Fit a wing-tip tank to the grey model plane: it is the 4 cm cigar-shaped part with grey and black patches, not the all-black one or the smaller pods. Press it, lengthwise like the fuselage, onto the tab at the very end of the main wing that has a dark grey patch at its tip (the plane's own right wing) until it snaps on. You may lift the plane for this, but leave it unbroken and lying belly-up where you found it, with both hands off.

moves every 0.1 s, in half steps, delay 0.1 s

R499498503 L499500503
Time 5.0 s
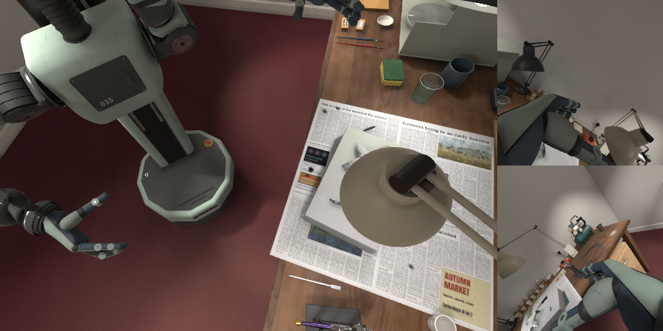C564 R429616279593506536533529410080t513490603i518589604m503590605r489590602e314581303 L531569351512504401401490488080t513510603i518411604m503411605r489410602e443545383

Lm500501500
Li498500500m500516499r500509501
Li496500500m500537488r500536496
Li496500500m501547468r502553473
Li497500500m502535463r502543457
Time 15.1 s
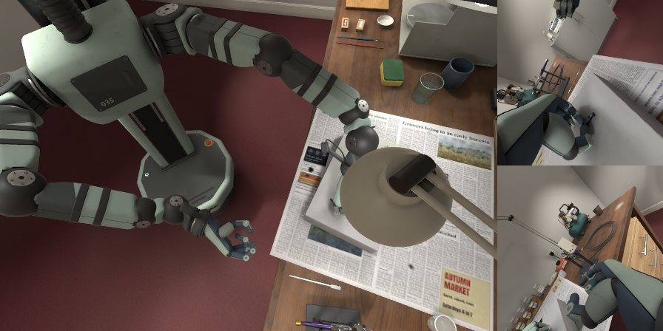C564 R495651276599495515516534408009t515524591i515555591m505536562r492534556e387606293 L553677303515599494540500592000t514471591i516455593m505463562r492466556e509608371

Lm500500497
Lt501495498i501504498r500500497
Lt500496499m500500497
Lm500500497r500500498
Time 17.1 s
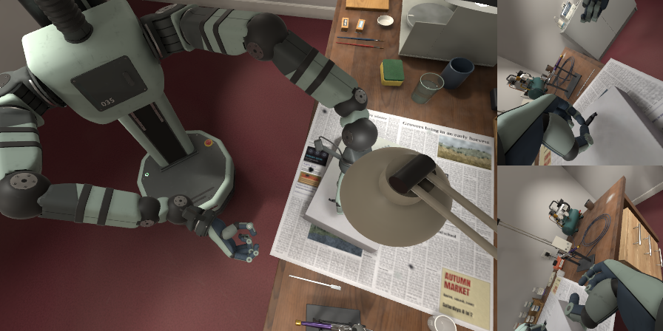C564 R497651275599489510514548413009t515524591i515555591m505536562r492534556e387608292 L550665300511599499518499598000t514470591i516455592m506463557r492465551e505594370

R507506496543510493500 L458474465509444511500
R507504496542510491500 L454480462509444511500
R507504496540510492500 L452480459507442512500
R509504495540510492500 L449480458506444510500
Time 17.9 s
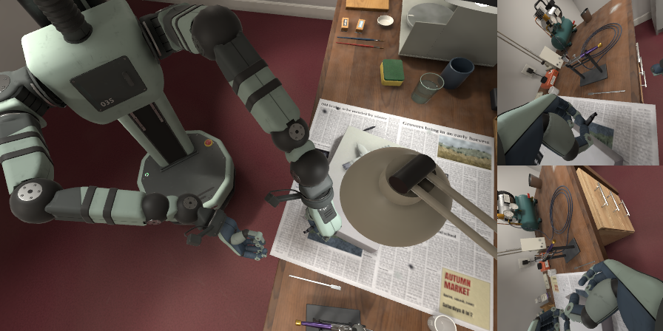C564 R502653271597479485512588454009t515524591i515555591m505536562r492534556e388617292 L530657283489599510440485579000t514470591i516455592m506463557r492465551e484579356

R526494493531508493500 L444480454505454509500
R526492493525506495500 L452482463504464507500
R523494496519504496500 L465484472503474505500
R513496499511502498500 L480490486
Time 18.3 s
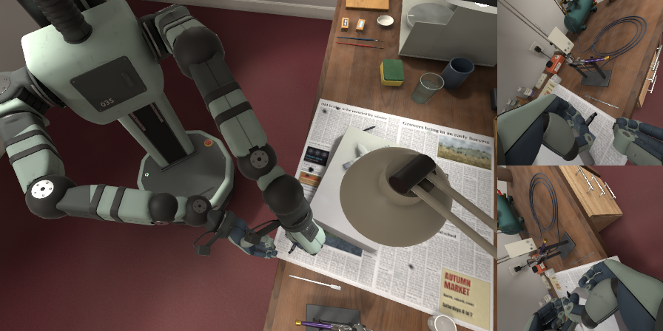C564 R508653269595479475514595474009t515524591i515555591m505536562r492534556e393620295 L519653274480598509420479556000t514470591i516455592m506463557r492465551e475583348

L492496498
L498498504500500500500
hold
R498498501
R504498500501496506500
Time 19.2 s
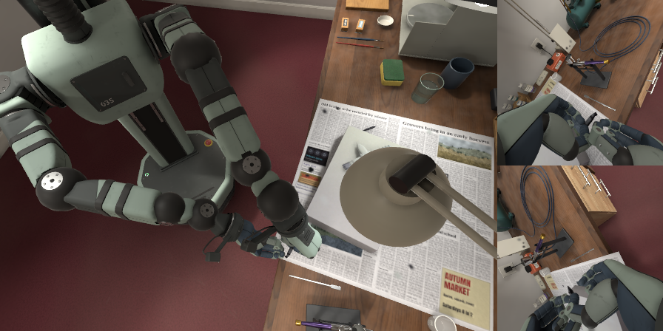C564 R512653268596485477510597479009t515524591i515555591m505536562r492534556e398619299 L518652272479597509418478553000t514470591i516455592m506463557r492465551e473584347

R508496498
R504498500
R503498501
hold
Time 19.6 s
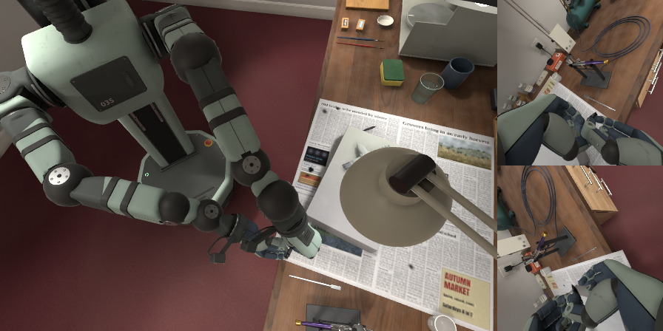C564 R514653267596485477510597479009t515524591i515555591m505536562r492534556e401619301 L517652272479597509418478553000t514470591i516455592m506463557r492465551e473584347

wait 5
R498498504
hold
hold
hold
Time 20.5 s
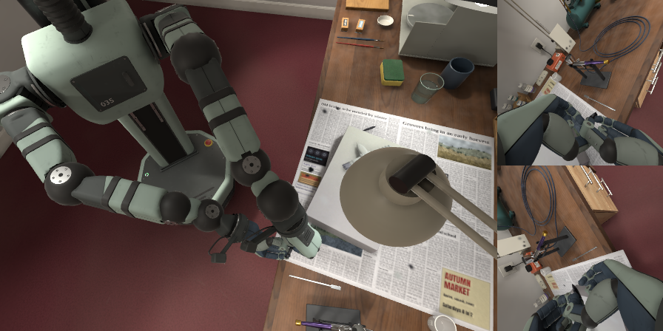C564 R515653267596485477510597479009t515524591i515555591m505536562r492534556e401619302 L517652272479597509418478553000t514470591i516455592m506463557r492465551e473584347

Rt500504500i500497500
Rt500505500i501495500
hold
Ri501495500
Ri500495500
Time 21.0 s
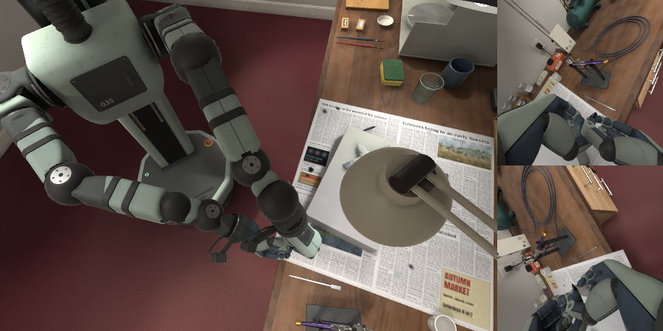C564 R515653267596485477510597479002t515528591i515551591m505536562r492534556e401619302 L517652272479597509418478553000t514470591i516455592m506463557r492465551e473584347

Rt500501500i500495500
Rt500497500i500495500
Rt500499500i500499500
Rt500503498i500498498m500500499r500500499
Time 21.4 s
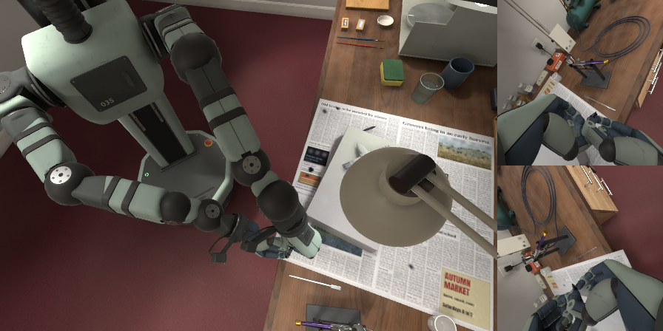C564 R515653267596485477510597479000t515529591i516546592m505536562r492534556e401619302 L517652272479597509418478553000t515470591i516455592m506463557r492465551e473584347

Rt501506498i501496498m500500497r500500497
Ri501497498
Rm500500497
Rt500505498m500500497r500500498
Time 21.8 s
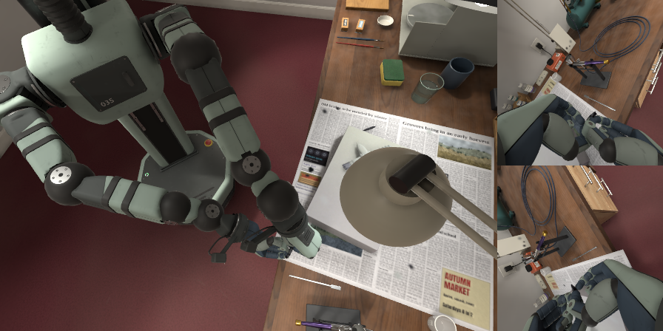C564 R515653267596485477510597479000t515529591i516545592m505536560r492534553e401619302 L517652272479597509418478553000t515470591i516455593m506463557r492465551e473584347

Ri500496498r500500498
Ri500497499m500500498r500500498
Lt500499500i500502499
Lt501500500i500501500
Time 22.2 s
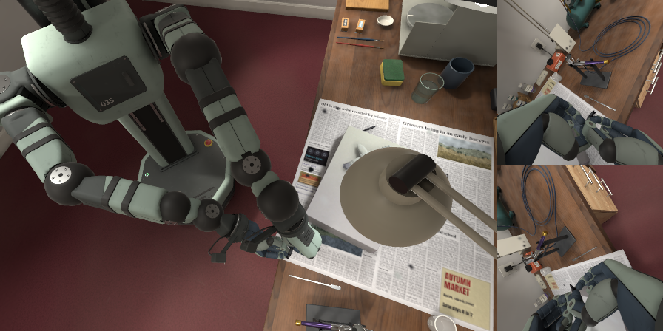C564 R515653267596485477510597479000t515529591i516544591m505536557r492534551e401619302 L517652272479597509418478553000t514470591i516455593m506463557r492465551e473584347

Rm500501499r500501499 Lt500501500i500499500
hold
Rt501504498i501497498r500501499 Lt500502500i500497500
Rt501503499i501497499m500500499r500501499 Lt500505499i499493499m500500502r500501502
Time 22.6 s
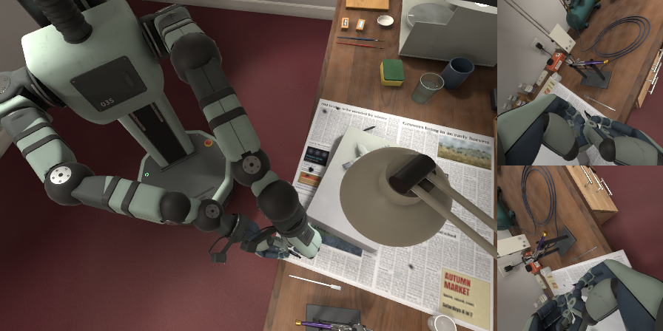C564 R515653267596485477510597479000t515532589i516543591m505537556r492535550e401619302 L517652272479597509418478553000t515471591i516455593m506463557r492465551e473584347

Rm500500498r500501498 Lt500506500i499492499r500501504
Rt500503499i500497499 Lt500503500m500499503
Rt500504499m500501498 Lm500500502
Ri500497498r500500499 Lt500499500m500500503r500500501
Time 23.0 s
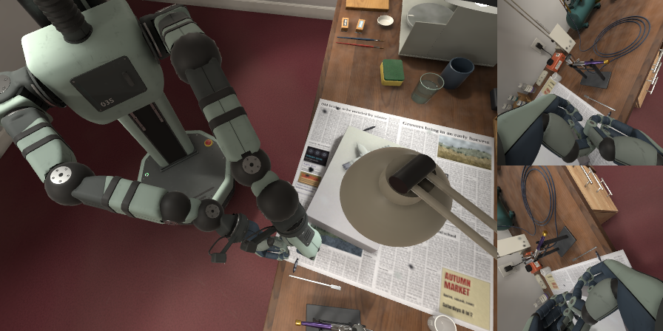C564 R515653267596485477510597479000t515533589i517542591m505537554r492536548e401619302 L517652272479597509418478553008t515476591i515447592m506463559r492466554e473584347

Rt500502500i500498499 Lr500500501
Rm500499501r500500501
Rm500499503r500499502
Rm500499503r500499502 Lt500502500i500498500
Rr500499502 L501496506t499505500i499495500
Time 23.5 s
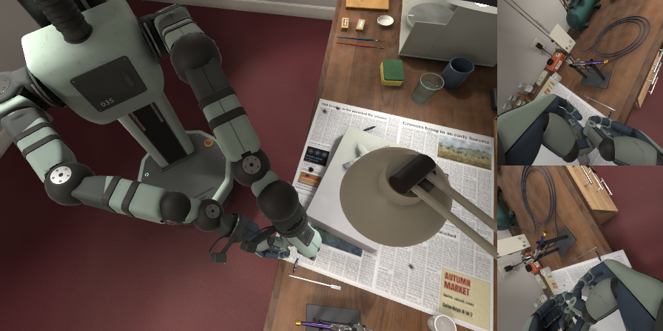C564 R515653267596485477510597479000t514533590i516542591m505537554r492536548e401619302 L517652272479597509418478553008t515475591i515446592m506463562r492466555e473584347

Rm500500502 L503496510t499509501i499492500
L507494512t499509501i499492500
L510492517t499506500
L519496535
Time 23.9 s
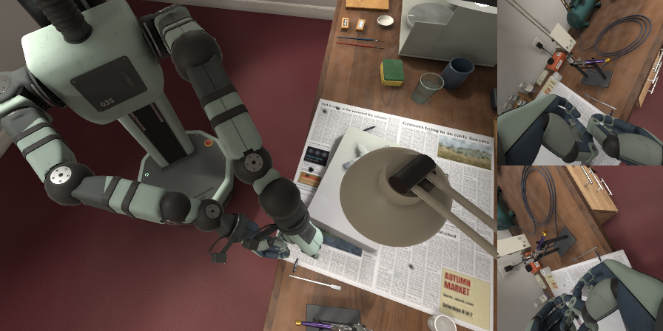C564 R515653267596485477510597479000t514533590i516542591m506537557r492535550e401619302 L519652273479597509418478553020t514483591i514438592m506463562r492466555e474583348

L530504554t500501499
L543508572500506496500
Rt500501499i500499499 L550508584498512492500
L555506588496518489500
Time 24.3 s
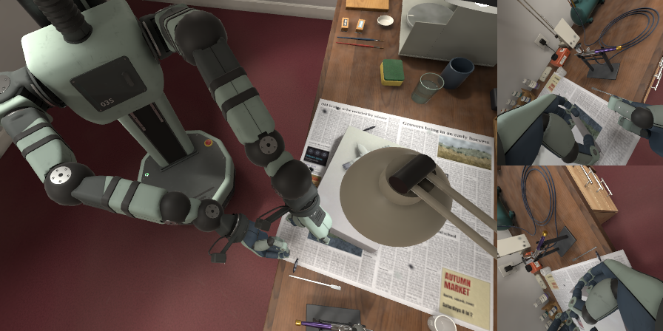C564 R515653267596485477510597479000t514533590i516542591m506537557r492535550e401619302 L525653284480598509419479555023t513486591i513436592m506463562r492466555e477577353

L557504587495520487500
L559504586493520485500
Rt500502499i500498499 L562504584492522484500
L563504581492524484500
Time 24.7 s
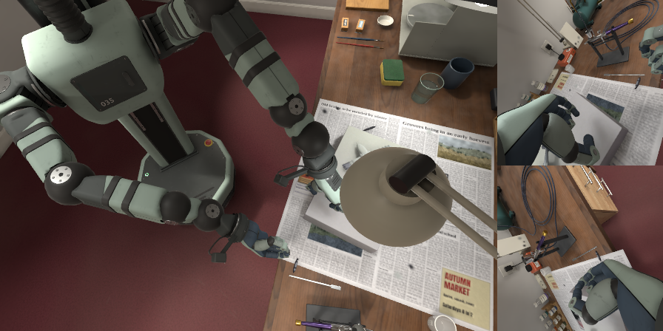C564 R515653267596485477510597479000t514533590i516542591m506537557r492535550e401619302 L539654302490599507426488566023t514486590i513436592m506463562r492466555e484569364

L564504580494526483500
Rt501502500 L567504581493528481500
L568506578491528482500
L570508574490528480500
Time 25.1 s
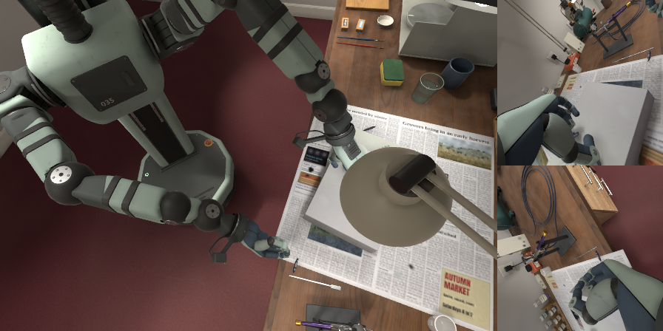C564 R515653267596485477510597479000t514533590i516542591m506537557r492535550e401619302 L554656319504600502439501579023t514486590i513436592m506463562r492466555e492567376

L573510571492530479500
L571516560492530479500
L566520547491526482500
L554522531493520485500
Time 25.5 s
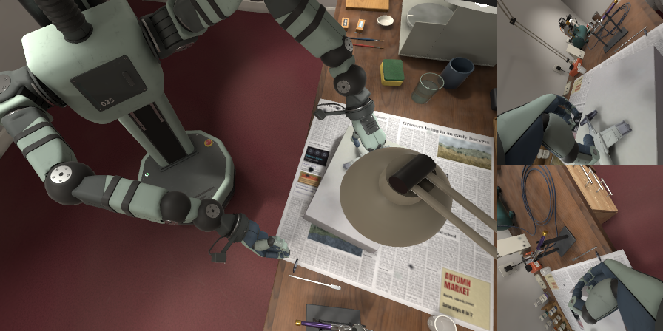C564 R515653267596485477510597479000t515533590i516542591m506537557r492535550e401619302 L570659333518598493459514590023t514486590i513436592m506463562r492466555e504573388

L539520514496514489500
L518510503497508495500
L503502501
hold
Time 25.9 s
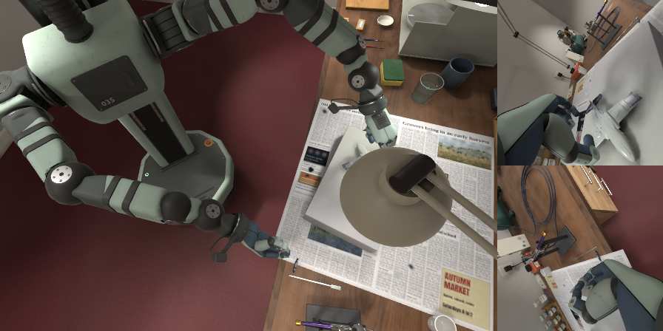C564 R515653267596485477510597479000t515533590i516542591m506537557r492535550e401619302 L579663337524596487471520594023t514486590i513436592m506463562r492466555e511583392

hold
R473502505496494498500r500500501 L477490486499494503500t500499500i500502500
R446506507491488496500t500499500i500501500m500500501 L454484469500488504500t500495500i500505500
R416512499484476493500t500494500i499508500m500499503r500499503 L430476446500482507500
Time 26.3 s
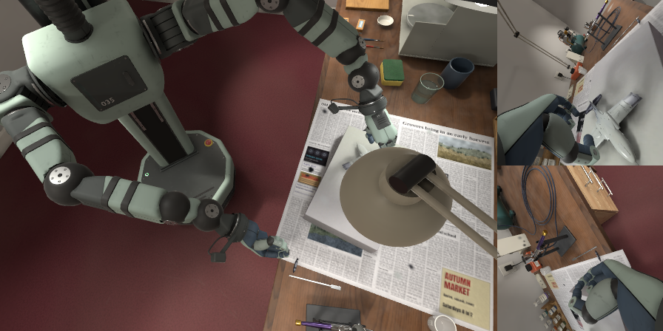C564 R513653268597485479511597478000t515533590i516542591m506537557r492535550e399619300 L578663336523596487469520593023t514486590i513436592m506463562r492466555e510582391

R403514498477462488500t500491502i499511501m500499504r500499504 L417478431499476510500i500504500
R406518491471454487500t500493500i499510500r500500504 L415488420498472513500i500502500
R419518486468452486500m500500502 L420496417497470514500t500498500
R426516481468452486500i499502500m500501502r500500501 L425502417497468514500t500501500i500503499
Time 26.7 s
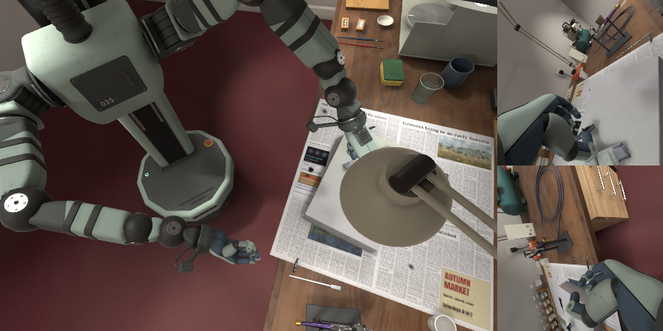C564 R495656268597477505523591467006t515526591i515553592m506536561r492534554e378621288 L562659322518598490453518586016t514481591i514441592m506463562r492466555e500572381

R425516480469454488500t500499500 L426506416497468514500t501498499i501505498m500500497r500500498
R434512484478466490500 L425510414498470515500t501499500i500499500m499500500r500500501
R450508490487480494500 L429514412498470515500i500498501m500500501r500500501
R473504498493490497500 L430522411498468513500r500500501
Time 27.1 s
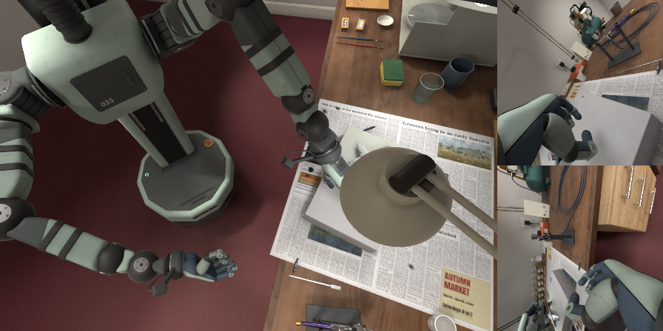C564 R480659266588474540542581459009t515524590i514555592m506537562r492534555e367623285 L546661304510599491433514573012t514479590i515445591m505463561r492466555e490570368

L433528412498468513500
L435536415497470514500
R499498503 L442544418497472514500
L450550428497474511500
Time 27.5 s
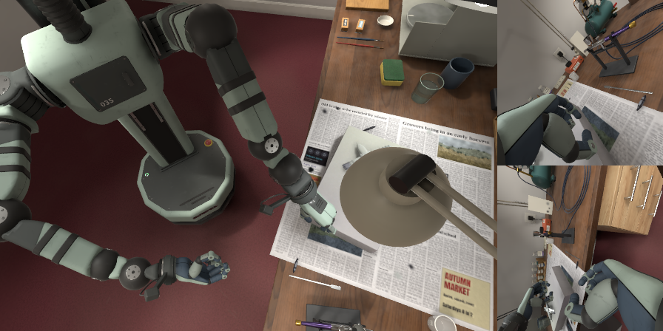C564 R476660265586474544545579459009t515524591i514555592m506537563r492534555e365624285 L532667285502600491417507555014t514479591i514442592m506463562r492466556e481579354

L458552441498478508500
L470546457497484507500
L479536473499490505500
L491520489
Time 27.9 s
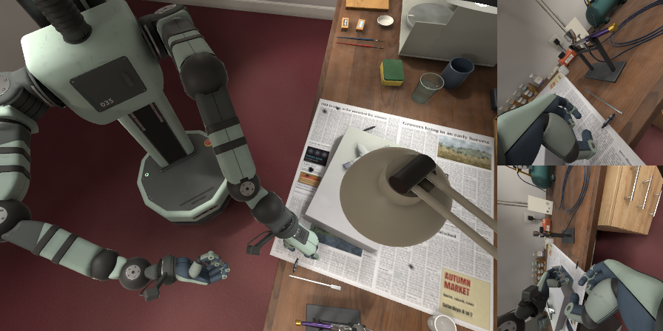C564 R476660265586474544545579459009t515524591i514555592m506537563r492534555e365624285 L522678271496599489409501541014t514479591i514442592m506463562r492466556e475595344

hold
hold
hold
hold
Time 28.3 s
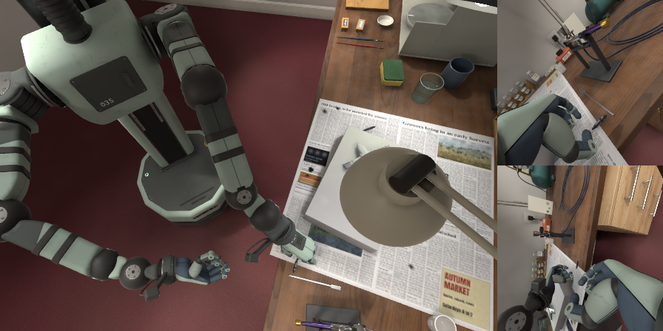C564 R476660265586474544545579459009t515524591i514555592m506537563r492534555e365624285 L521681269495599489408500539014t514479591i514442592m506463562r492466556e474599342

hold
R501500502 L504498502
hold
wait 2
L499506498497498499500t500499500i500501500
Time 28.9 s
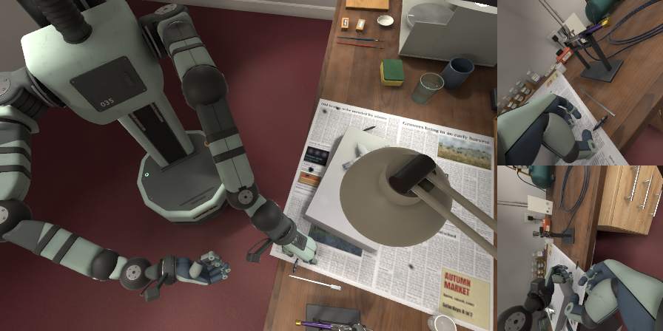C564 R476660265586474544545579459009t515524591i514555592m506537563r492534555e365624285 L522681269495599489408500539014t514479591i514442592m506463562r492466556e474599342

L499514494497496499500i500502499
L498518492t500496499i500504499m500500498r500500498
L499518494500496500500t499500500i500501500m499500500r500500499
L499520498t500498499i500502499m500500499
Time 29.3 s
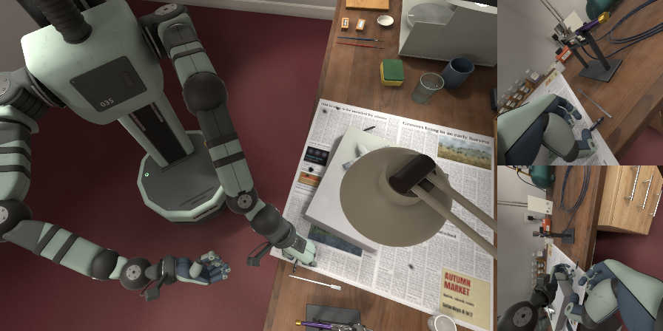C564 R476660265586474544545579459009t515524591i514555592m506537563r492534555e365624285 L522684267496599488407501537010t514477590i515445591m505463561r492466555e474603341

L498520501t500500501i500499500m500500501r500500501
L499518503
L500514504i500499501
L500510504
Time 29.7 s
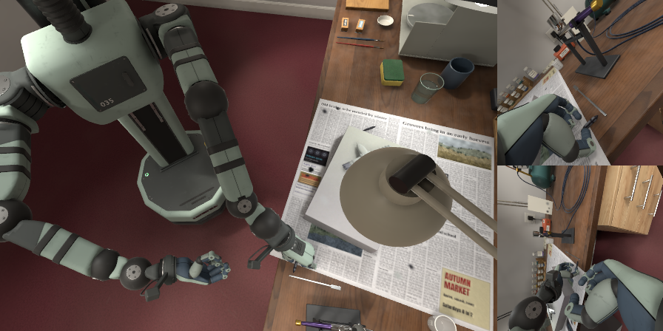C564 R476660265586474544545579459009t515524591i514555592m506537563r492534555e365624285 L522688267496599488407500536010t514477591i515444591m505463562r492466555e473608340

R499498503 L499504503t500500499
L499502503
hold
hold
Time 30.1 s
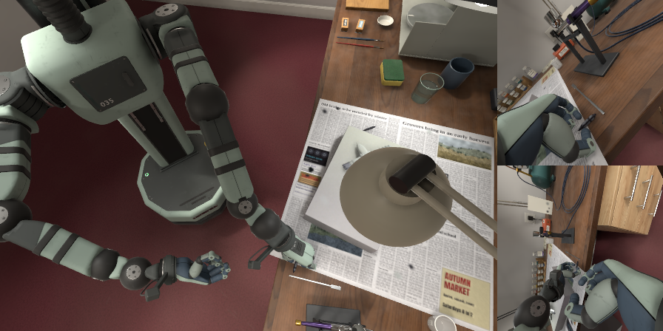C564 R476660265586474544545579459009t515524591i514555592m506537563r492534555e365624285 L522690267496599488407501536010t514477590i515444592m505463562r492466555e473609340

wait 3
L499498505
hold
L498498504
hold
hold
Lt500497500i500504500
Lt500495500i500505500
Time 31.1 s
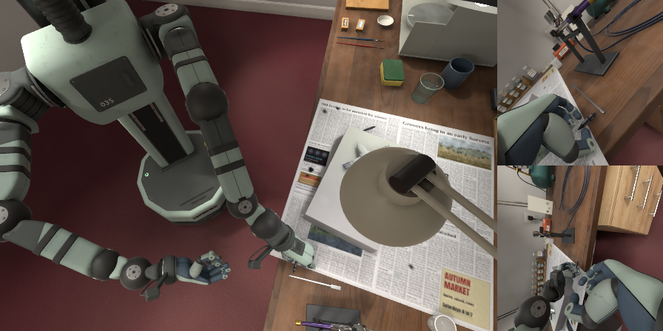C564 R476660265586474544545579459009t515524591i514555592m506537563r492534555e365624285 L522690267496599488407501536010t514477590i515444592m505463562r492466555e473609340

Li500505500
Li500505500
Li500505500
Li501505500
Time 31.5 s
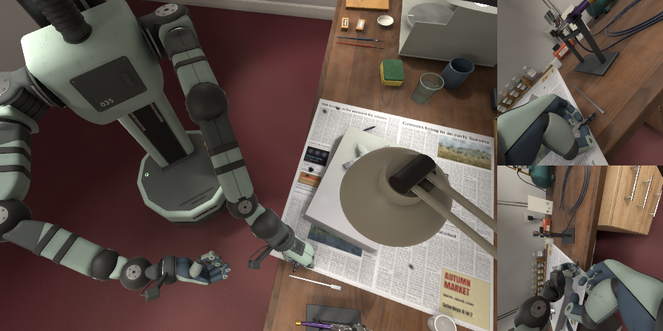C564 R476660265586474544545579459009t515524591i514555592m506537563r492534555e365624285 L522690267496599488407501536003t514472590i515450592m505463562r492466555e473609340

Lt500499500i501505499
Lt500497500i501505499
Lt500496500i500505499
Lt500499499i500502499
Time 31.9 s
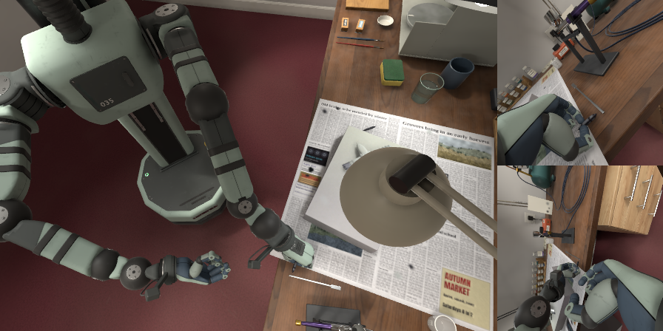C564 R476660265586474544545579459009t515524591i514555592m506537563r492534555e365624285 L522690267496599488407501536000t514471590i516455592m505463562r492466555e473609340

Lt501498498i501502498m500500497r500500498
hold
Lt501495498i501504498r500500497
Lm500500497
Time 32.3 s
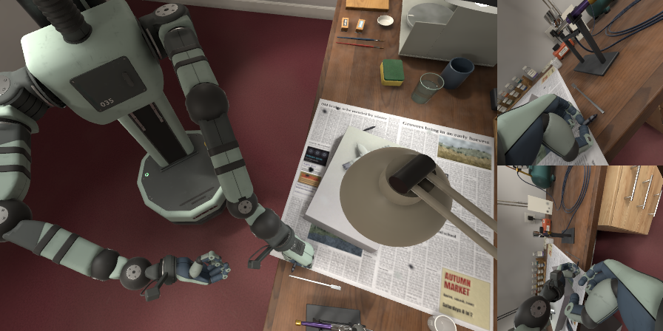C564 R476660265586474544545579459009t515524591i514555592m506537563r492534555e365624285 L522690267496599488407500536000t514471590i516456591m505463560r492466554e473609340

Lr500500498
Lm500500497r500500498
Lm500500497r500500498
L499492503r500499498
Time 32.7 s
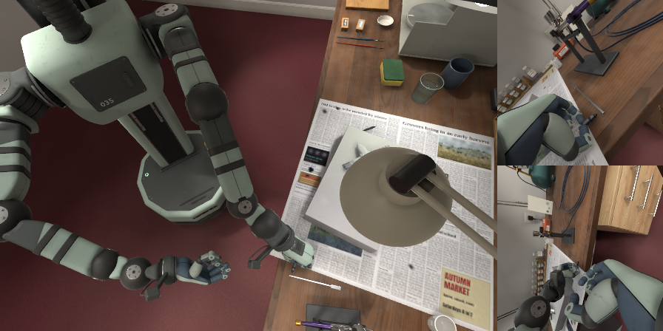C564 R476660265586474544545579459009t515524591i514555592m506537563r492534555e365624285 L522690267496599488407501536000t515470590i517456591m505463557r492466551e473609340

L499484503
L498478504
L499478505r500499499
L499478505
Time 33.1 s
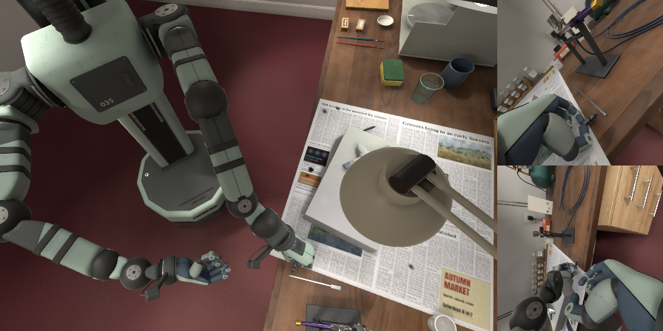C564 R476660265586474544545579459009t515524591i514555592m506537563r492534555e365624285 L522687267496599488407501536000t515470590i517456592m505463555r492465549e473607340

L499478503
L499482503
hold
hold
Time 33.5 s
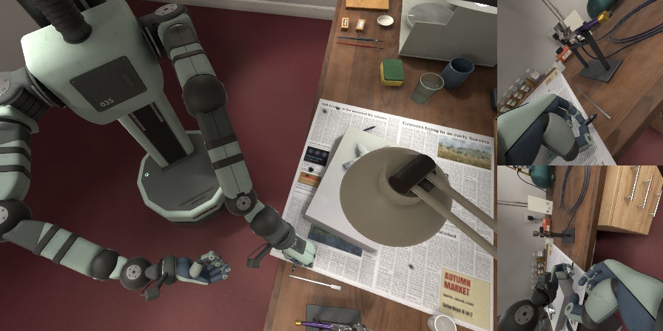C564 R476660265586474544545579459009t515524591i514555592m506537563r492534555e365624285 L522683267496599488407501536000t515470590i517456592m505463555r492464549e473603341

hold
L498482504503514505500
L497466507505528509500
L499456510507542512500
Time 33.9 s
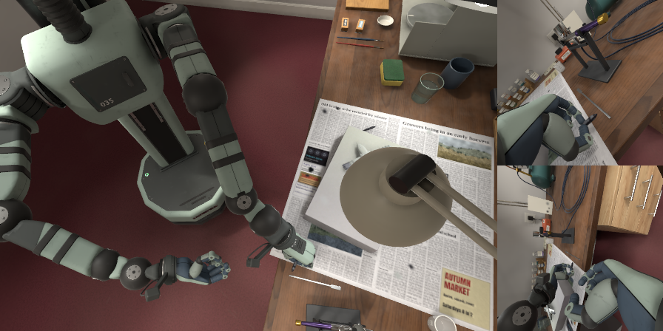C564 R476660265586474544545579459009t515524591i514555592m506537563r492534555e365624285 L521682267494599489408499540000t515470590i517456592m505463555r492464549e474602341

L499458510508552514500
L501462509506558510500
L499468510502560508500
L499472510500560507500
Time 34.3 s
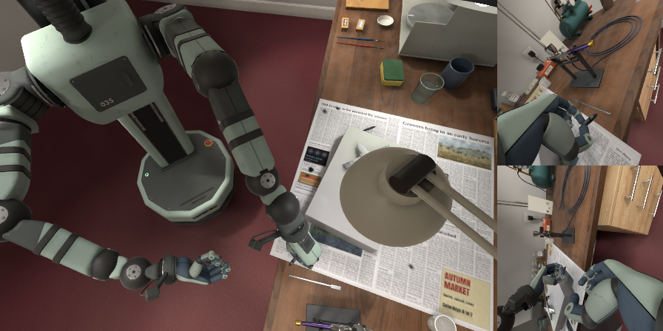C564 R476660265586474544545579459009t515524591i514555592m506537563r492534555e365624285 L521674269484599499428489569000t515470590i517456592m505463555r492464549e481594347

L499476510498558504500
L497480511493558500500
L496480512490560499500
L497482511488558496500
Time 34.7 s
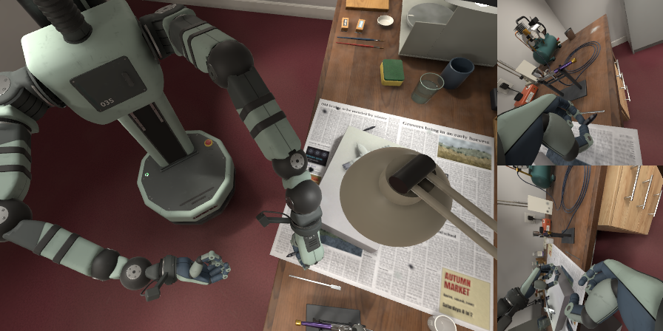C564 R477660265586474544545579459009t515524591i514555592m506537563r492534555e365624285 L521669271483598505465489593000t515470590i517456592m505463555r492464549e489594352

R501498502 L497484511484558493500
R513498506 L496484512483556491500
R527498514499502498500 L495484515481554488500
R543500521497504499500 L495484515478552487500
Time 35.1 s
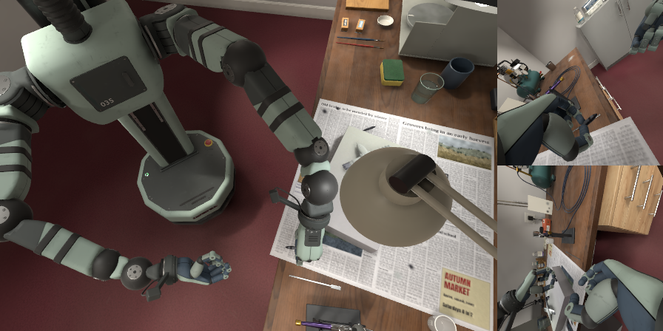C564 R478660266586474544545579459009t515524591i514555592m506537563r492534555e366624285 L521666273489599501508500600000t515470590i517456592m505463555r492464549e495598356

R552500525497506499500 L495486515477552486500
R559502528497506499500 L497486514476552484500
R560502527497506499500 L496486516475550482500
R558502526497506499500 L494486517473548479500
